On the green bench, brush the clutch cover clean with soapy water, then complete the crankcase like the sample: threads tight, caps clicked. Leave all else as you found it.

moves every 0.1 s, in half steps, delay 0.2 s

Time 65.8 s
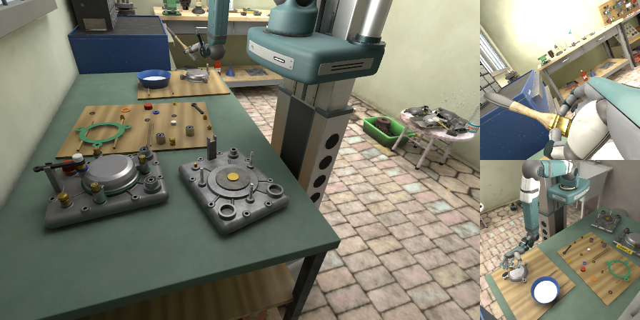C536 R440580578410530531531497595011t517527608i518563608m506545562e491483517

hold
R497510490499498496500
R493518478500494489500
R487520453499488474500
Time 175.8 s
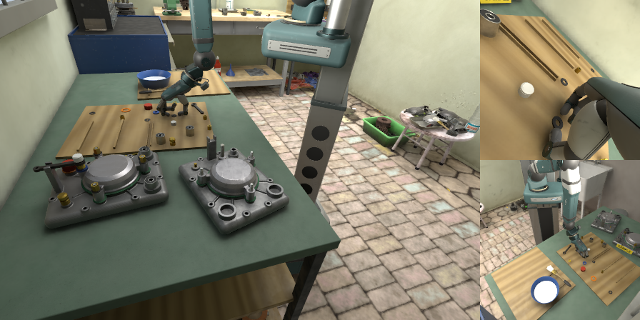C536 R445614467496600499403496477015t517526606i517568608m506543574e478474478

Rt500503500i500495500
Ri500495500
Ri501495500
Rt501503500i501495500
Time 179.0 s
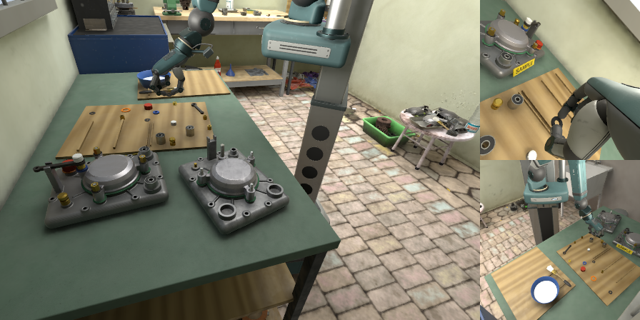C536 R449583439497600499411496455006t517532607i518560608m506545563e499448470

R542500394500476500500
R550500397500474500500
R557500401498476499500
R559500402498476499500
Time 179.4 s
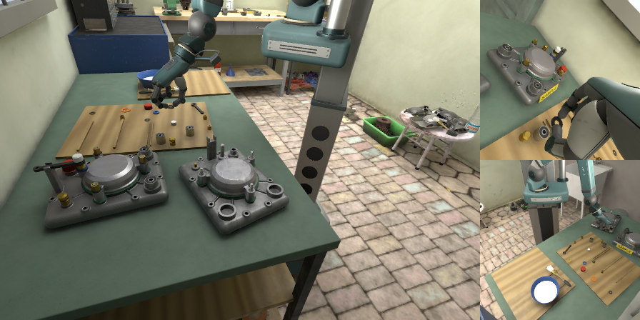C536 R456583418497600498420496439006t517532607i518560608m506545563e503449460

R559500402498476499500
R561500403500476500500
R564500406498478499500
R570498412498478499500
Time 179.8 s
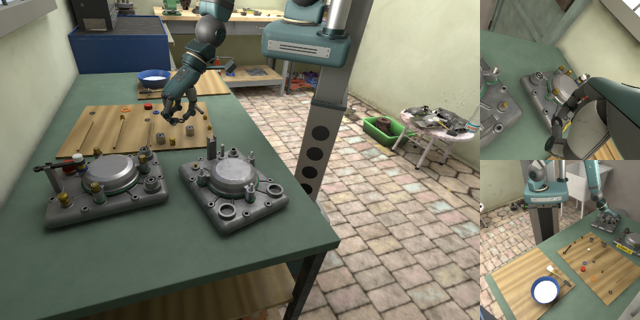C536 R467583398497600497432496427006t517532607i518560608m506545563e509451451

R577498417498478499500
R583498424500476500500
R588500427500476500500
R588500427498478499500
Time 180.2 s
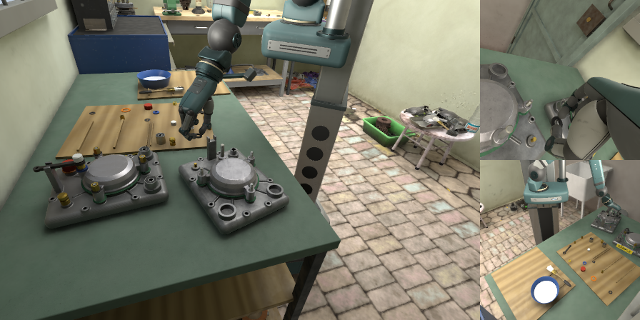C536 R481583380498600497445496417006t517532607i518560608m506545563e516453443

R587500429498480499500
R587500429498480499500
R583508434500480500500
R571526445500484500500
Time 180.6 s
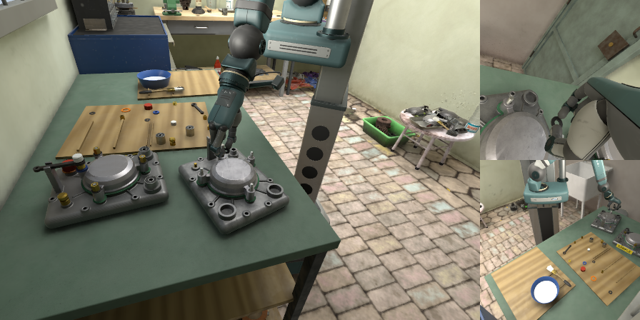C536 R498583366498600496458496409006t517532607i518560608m506545563e525455436

R550540461500488500500
R529544479
R512534491
R504518499
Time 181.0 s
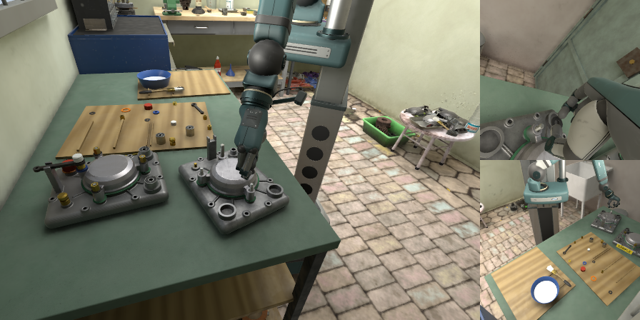C536 R510589356498600497468496405006t517532607i518560608m506545563e531460429

hold
hold
hold
R501506503
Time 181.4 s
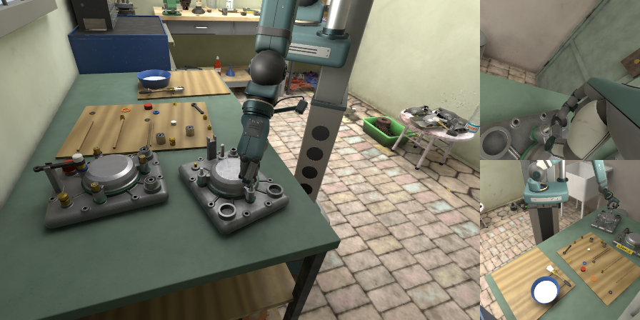C536 R511592355499600496469496405006t517532607i518560608m506545563e531464427

R501514503
R501516503497500501500
R500512500
R500508500500500500500
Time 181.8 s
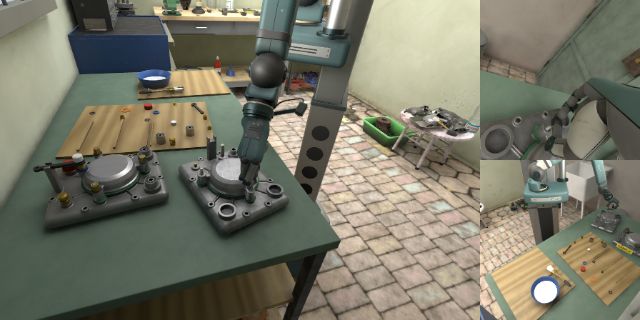C536 R511594355499600496469496405006t517532607i518560608m506545563e531465426

R500508500
hold
hold
hold
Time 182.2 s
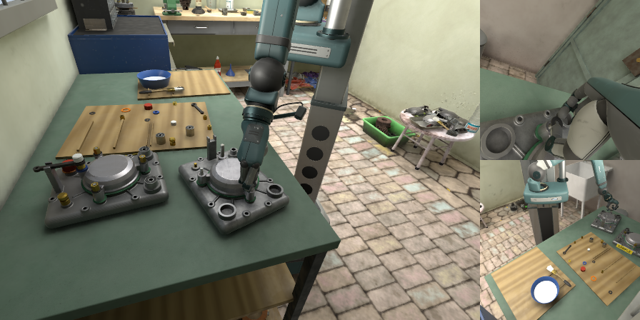C536 R511596355499600496469495405006t517532607i518560608m506545563e531467425

R501506503
R502514501
R502518501
R500516500
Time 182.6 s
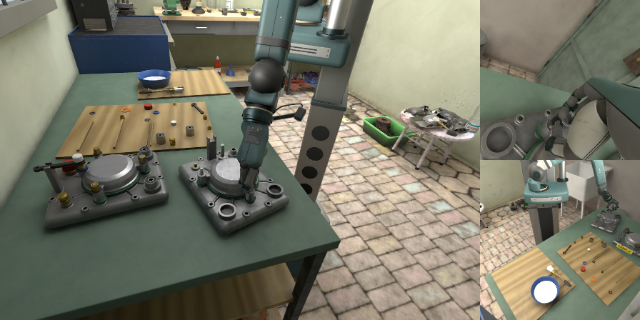C536 R511597355499600496469495405006t517532607i518561608m506545563e530467425

R499510502
hold
hold
Rt500505497i501494497
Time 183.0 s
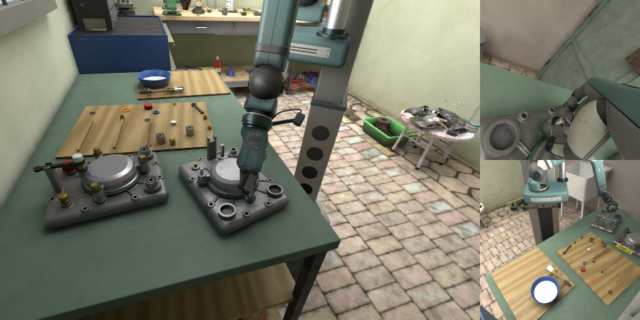C536 R511600355499600496469496405006t517532607i518561608m506545563e530470424

Rt500502499i500498499
Rt500499500i500501500
Rt500496501i500503500
Rt500494501i500505500
